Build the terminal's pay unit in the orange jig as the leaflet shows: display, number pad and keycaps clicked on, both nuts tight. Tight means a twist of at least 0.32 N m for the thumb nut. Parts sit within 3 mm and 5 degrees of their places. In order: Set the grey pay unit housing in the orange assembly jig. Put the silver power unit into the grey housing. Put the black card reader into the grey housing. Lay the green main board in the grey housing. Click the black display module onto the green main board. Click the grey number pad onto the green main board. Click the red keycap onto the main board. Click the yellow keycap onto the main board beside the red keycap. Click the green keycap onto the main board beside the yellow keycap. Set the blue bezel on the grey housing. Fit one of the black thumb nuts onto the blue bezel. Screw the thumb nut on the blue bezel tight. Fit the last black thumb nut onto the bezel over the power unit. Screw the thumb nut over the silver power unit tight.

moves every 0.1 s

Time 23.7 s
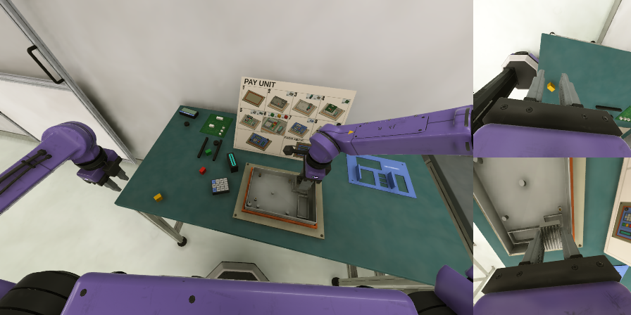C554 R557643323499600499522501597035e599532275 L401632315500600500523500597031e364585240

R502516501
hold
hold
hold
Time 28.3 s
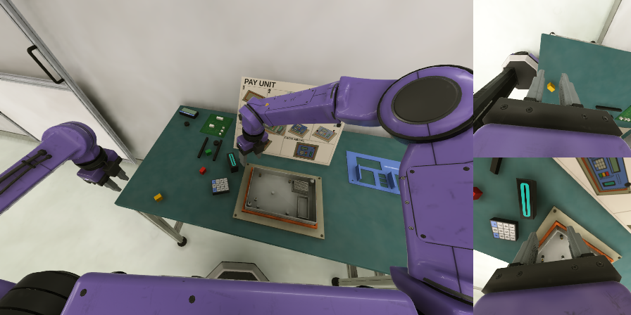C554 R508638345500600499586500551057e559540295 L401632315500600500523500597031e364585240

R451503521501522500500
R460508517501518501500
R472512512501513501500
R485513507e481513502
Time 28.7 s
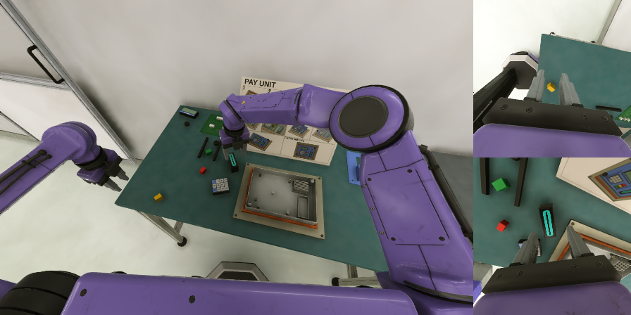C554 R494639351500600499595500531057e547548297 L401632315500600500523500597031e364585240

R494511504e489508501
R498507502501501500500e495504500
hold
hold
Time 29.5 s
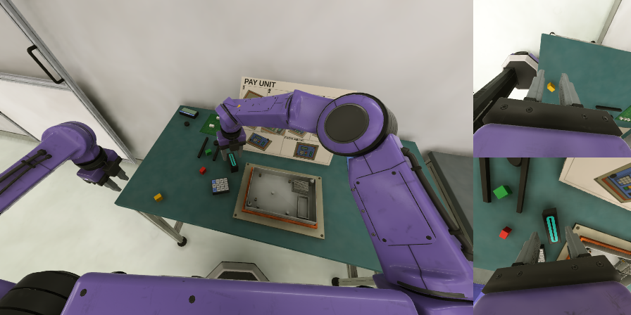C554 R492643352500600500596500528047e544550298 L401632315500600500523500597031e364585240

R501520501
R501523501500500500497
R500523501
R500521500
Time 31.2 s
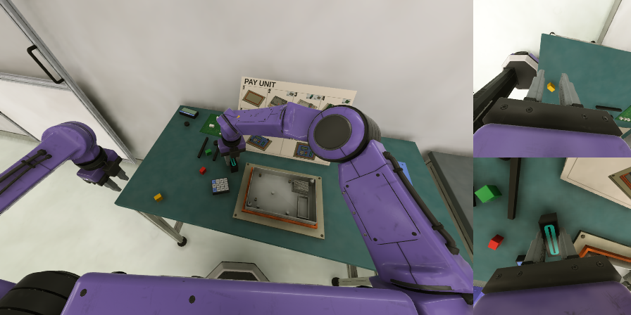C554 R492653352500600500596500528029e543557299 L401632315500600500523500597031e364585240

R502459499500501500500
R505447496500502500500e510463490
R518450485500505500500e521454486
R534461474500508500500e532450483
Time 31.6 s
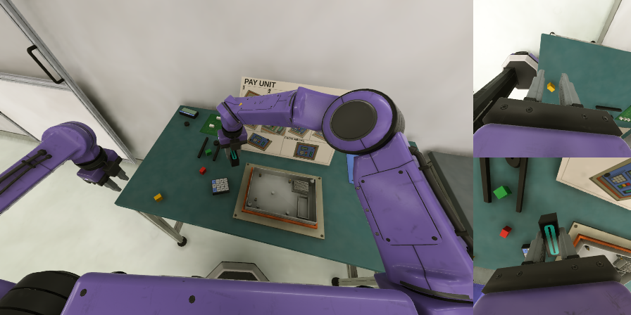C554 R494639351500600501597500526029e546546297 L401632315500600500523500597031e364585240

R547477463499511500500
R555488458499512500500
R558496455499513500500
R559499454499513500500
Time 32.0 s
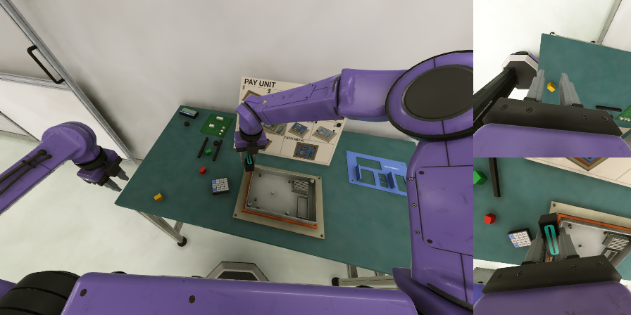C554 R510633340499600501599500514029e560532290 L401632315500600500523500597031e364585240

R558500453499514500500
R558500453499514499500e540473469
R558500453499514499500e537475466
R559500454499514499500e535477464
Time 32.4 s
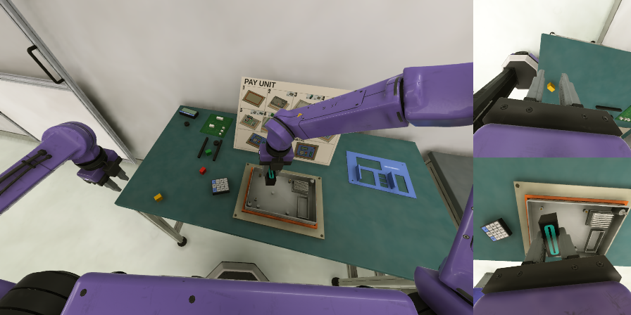C554 R528633325500600501600500499029e574523281 L401632315500600500523500597031e364585240

R559500454499514500500e535480461
R558501454499514500500
R555507456499513500500
R549514460499511500500
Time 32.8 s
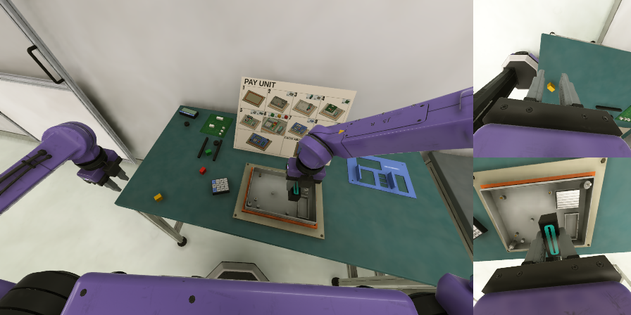C554 R546633311499600501599501484029e586517268 L401632315500600500523500597031e364585240

R535522471499508499500
R521525483499505499500
R509522492
R503516498
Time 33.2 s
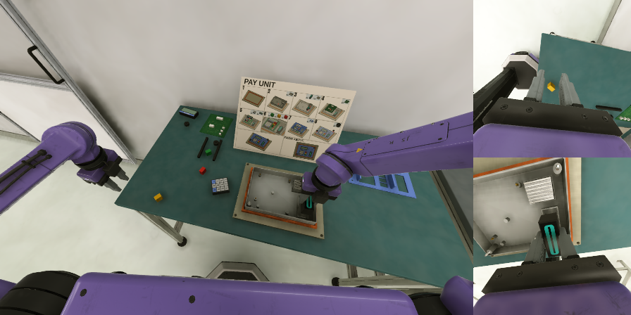C554 R555640304500600500597500477029e588518267 L401632315500600500523500597031e364585240

hold
R501504499
hold
hold
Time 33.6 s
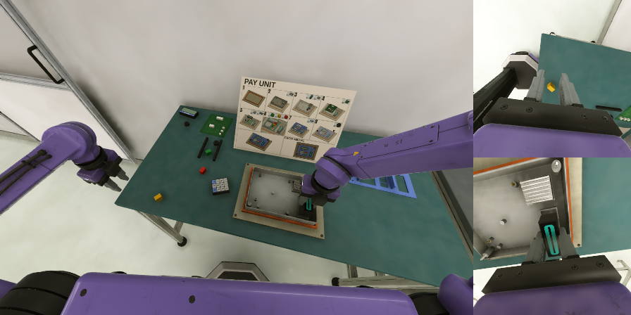C554 R556643304500600500597500477029e587518269 L401632315500600500523500597031e364585240

hold
hold
hold
R500501502
R500504503
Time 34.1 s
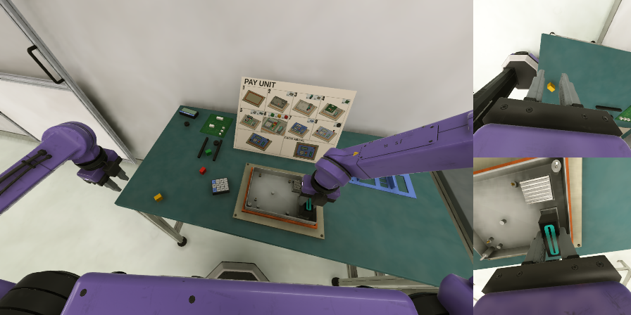C554 R556643304500600500597500477029e587518269 L401632315500600500523500597031e364585240

R500508503
R500512502
R500513501
R500512500e492504510
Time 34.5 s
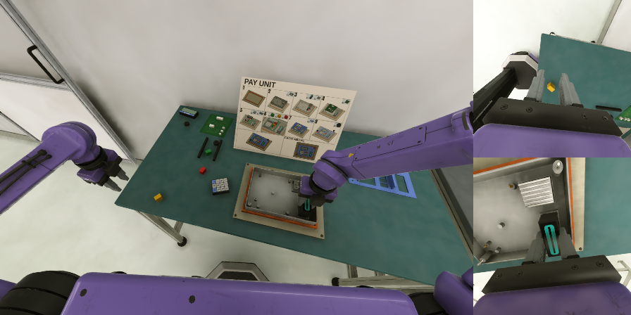C554 R556646305500600499597500477029e586520272 L401632315500600500523500597031e364585240

R500511500e492503509
R500510500
R500507500
hold
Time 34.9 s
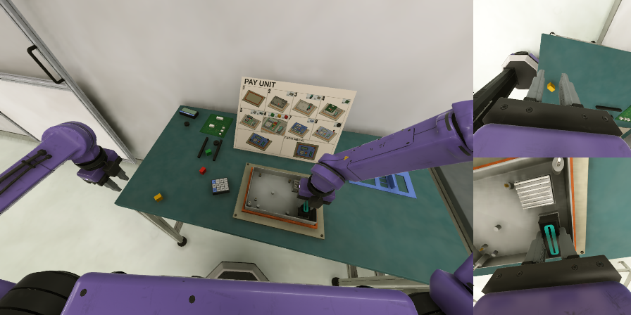C554 R556649305500600500597500477029e584521275 L401632315500600500523500597031e364585240

hold
hold
R500500500500500500510
hold
hold
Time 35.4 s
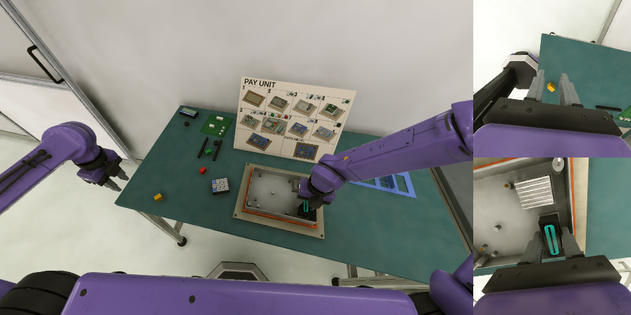C554 R556649305500600500597500477039e584521275 L401632315500600500523500597031e364585240

hold
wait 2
R500493500
R500484500
R500471500
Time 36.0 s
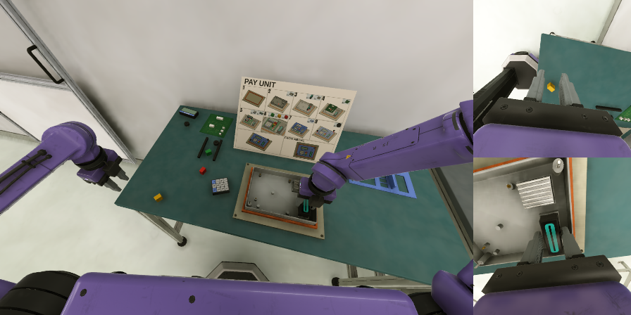C554 R556647305500600500597500477039e585520273 L401632315500600500523500597031e364585240

R500464499
R501464499
R500471499
R500482500
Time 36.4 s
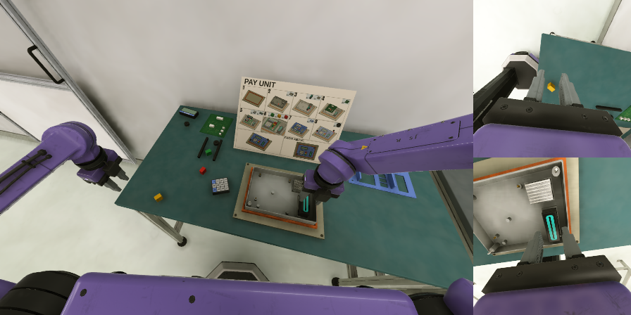C554 R556636305500600500597500477039e590517264 L401632315500600500523500597031e364585240

R500491500
hold
hold
hold
B501500499
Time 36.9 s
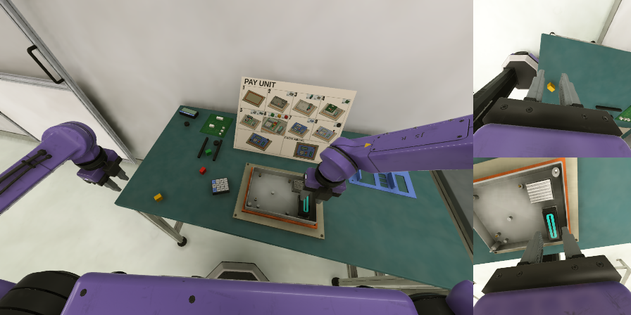C554 R556635305500600500597500477039e591516262 L401632315500600500523500597031e364585240

B506500491
B517500475
B529499458
R502502504 L502501505 B539498444
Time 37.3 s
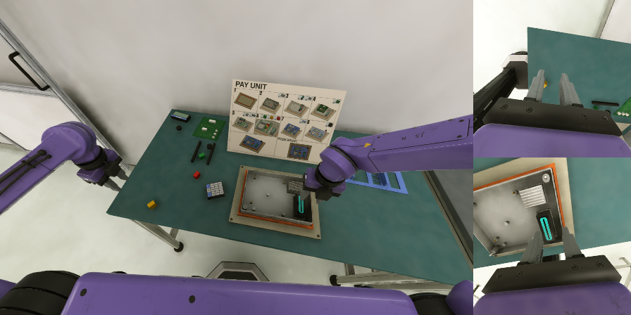C554 R556634305500600500597500477039e591516264 L401632316500600501523499597031e365585242

L503501505499501500500 B545497435
B549497432
R502500499 L502499500 B547497434
B542498440
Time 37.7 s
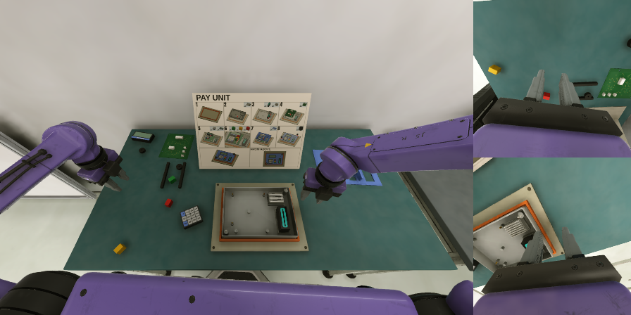C554 R556635304500600500597500477039e591516262 L401632315500600500524500597031e364584240

B534498451
R500499498 B524499467
R499499498 L499499497 B511500484
L498499495501499500500
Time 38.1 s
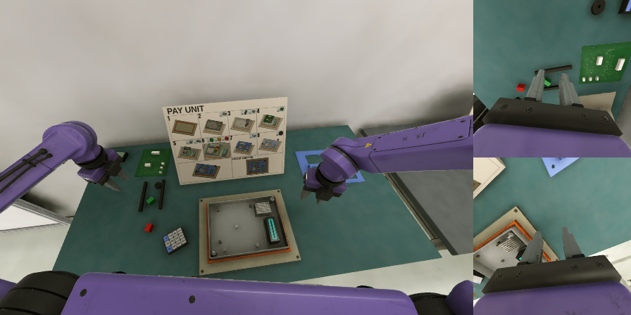C554 R556635304500600499597500477039e590516260 L401632315500600499524501597031e363584239

R497498497501500500500
hold
R500500501 L500500501
hold
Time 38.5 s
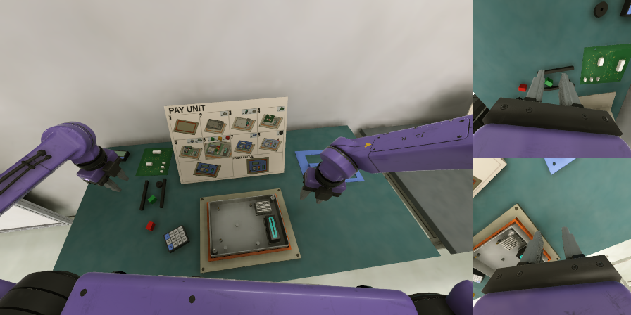C554 R556635305500600500597500477039e591516263 L401632315500600500523500597031e364585240

hold
hold
hold
hold
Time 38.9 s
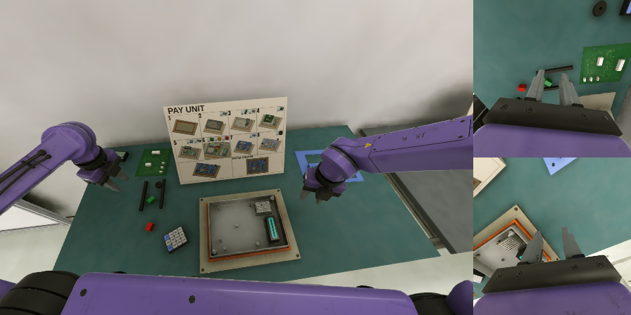C554 R556634305500600500597500477039e591516262 L401632315500600500523500597031e364585240

hold
R510500505 L501502510500498500500
R522498510 L501503521500496500503
R539497518 L500506538500492500500e502434540
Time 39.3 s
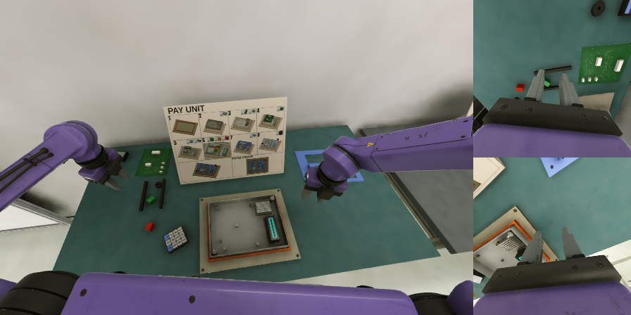C554 R558634306500600500597500477039e593516262 L401633317500600500521500598034e364581242

R552497525 L500508553500489500503e512420554
R561497529 L501510565500486500500e525424568
R563497530 L503511571501486500503e534444571
R554496525 L504517569501487500500e538467569
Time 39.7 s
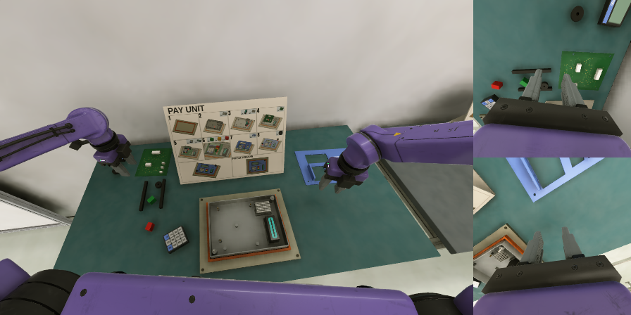C554 R575633314499600500597501477039e601521258 L401636335499600498508502600040e369557261

R542497519 L504524562502488500500
R525497511 L503529545502491499500
L502529528
R504499502 L501523513
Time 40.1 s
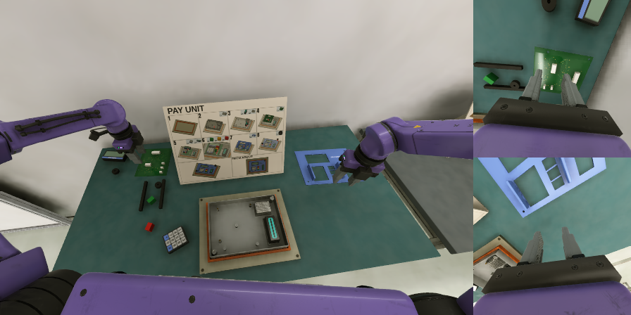C554 R586632319499600500597501477039e604523257 L402644351500600499497501600040e379554278

L500515505
L499508501501499500500
hold
hold
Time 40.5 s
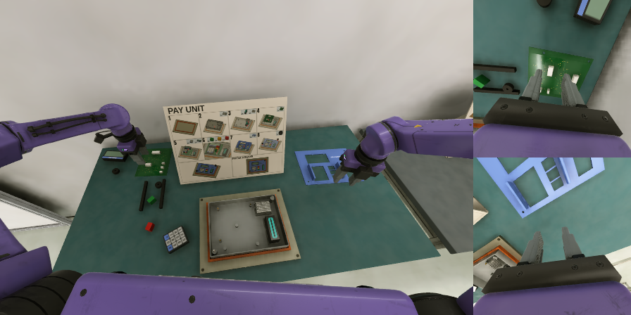C554 R586632319500600500597500477039e604523257 L402647353500600500496500600040e381556280

L500500500
hold
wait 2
L502505498500500500493
L504510496500500500489
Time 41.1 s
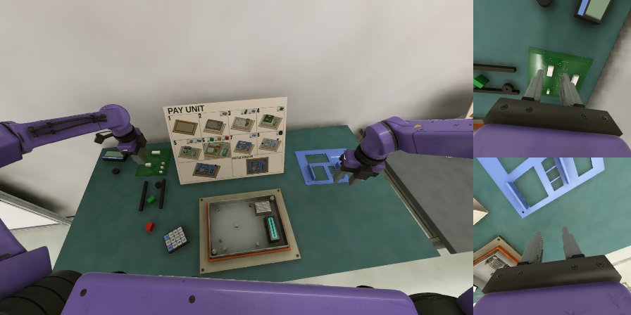C554 R586632319500600500597500477039e604523257 L402648352500600500496500600029e381556280

L504517496
L503520498500500500497
L501522499
L500522500
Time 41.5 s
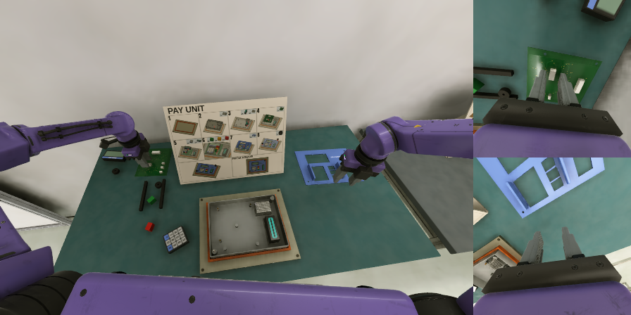C554 R586632319500600500597500477039e604523257 L403654352500600500496500600026e381558282

L500516500
hold
hold
L500500500501500500474
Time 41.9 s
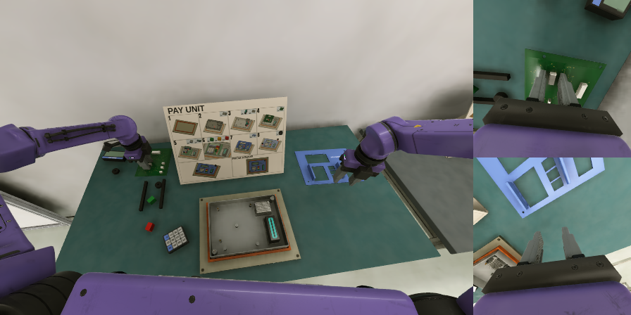C554 R586632319500600500597500477039e604523257 L403658352500600500496500600026e382559283

hold
L500500500
hold
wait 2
L500489500e497498496
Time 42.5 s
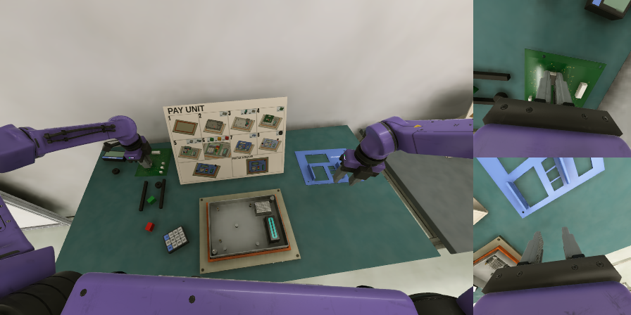C554 R586632319500600500597500477039e604523257 L403658352500600500496500600011e382559283

L500477500e495494492
L500458499e492487486
L501445495500501500500e490482480
L502441482500502500500e484482470
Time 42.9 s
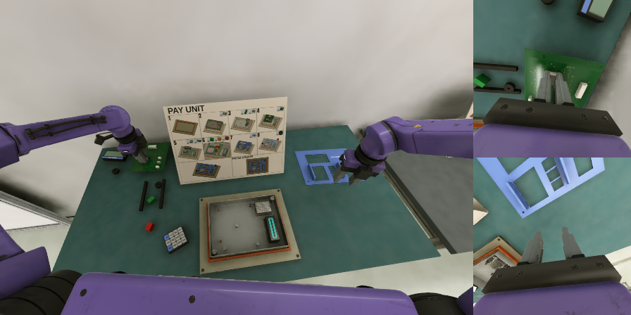C554 R586632319500600500597500477039e604523257 L403645351500600501496499600011e380556279

L502446466499505500500e477488458
L502458448499506500500e470501447
L504469437499508500500e467518440
L511479431499507500500e469536440
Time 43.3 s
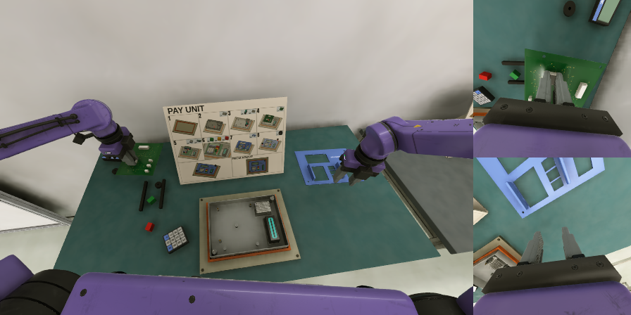C554 R586632319500600500597500477039e604523257 L403631335500600501503499600011e371555263

L522486432499506500500e475552448
L536491438499503500500
L547495447499499500500
L557499456499495500500
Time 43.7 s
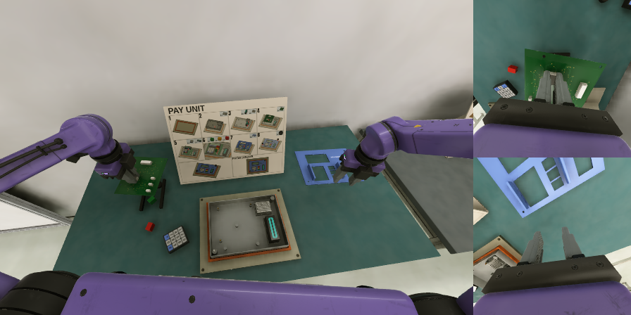C554 R586632319500600500597500477039e605523258 L415628316500600501505499600011e365569249

L563504464499493500500
L568507471499491500500
L570509477499490499500
L572510480500489499500
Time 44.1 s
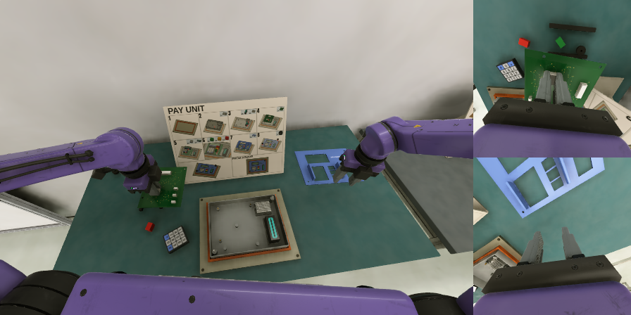C554 R586632319500600500597500477039e604523258 L435630308499600501495499600011e369555258

L573511481500489499500
L574511480500490498500e557458559
L573510478500491498500e562467555
L573509475499493498500e565475550
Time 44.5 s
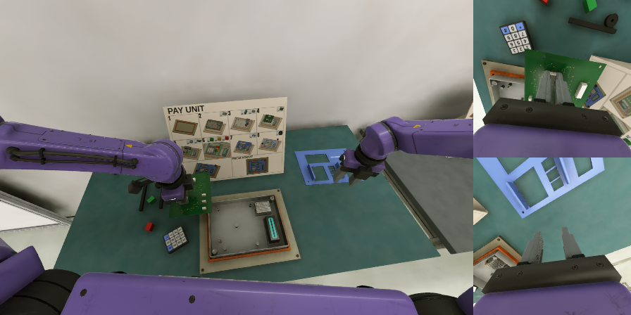C554 R586633319500600500597500477039e604523257 L458634302498600501484499599011e386539277

L571508471499495498500e569480544
L569506466499498498500e570484537
L566505461500502498500e570487530
L561509459500505499500e570493526
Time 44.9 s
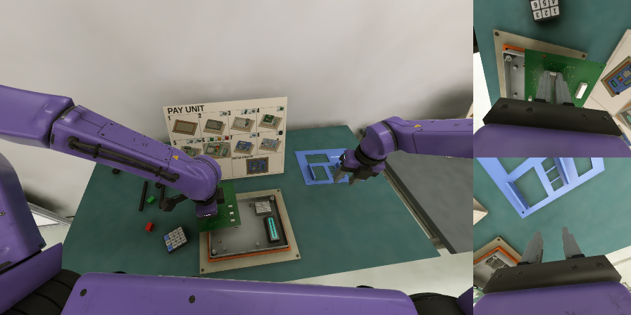C554 R586632319500600500597500477039e604523257 L479636291499600501482499598011e408533290

L553515460499506499500
L538522470499505499500
L523525481
L510522491
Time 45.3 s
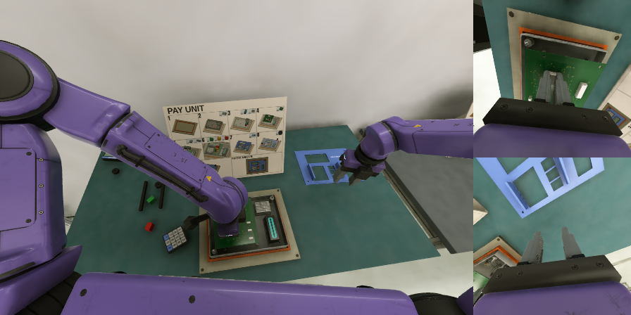C554 R586632319500600500597500477039e604523257 L491642283499600500487499599011e427533296

L503516496
hold
hold
L501501500
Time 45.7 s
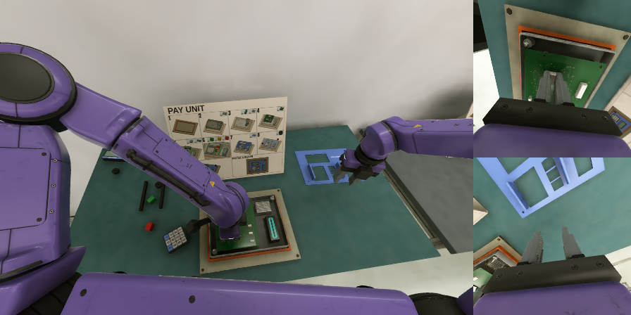C554 R586632319500600500597500477039e604523257 L492645282500600500487500599011e430535297

hold
hold
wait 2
L502502501
L503504501500499499500
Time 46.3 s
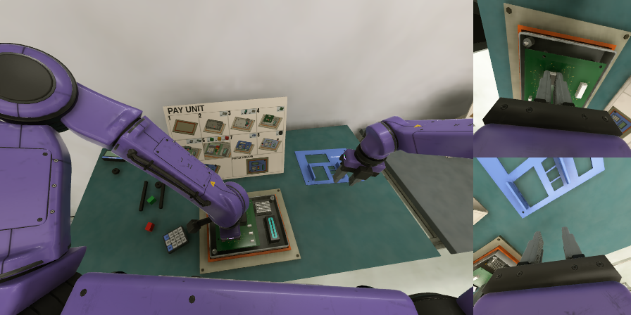C554 R586632319500600500597500477039e604523257 L492645282500600500487500599011e431535298

L503507501
L502509501
L500510500500500500500
L500511500
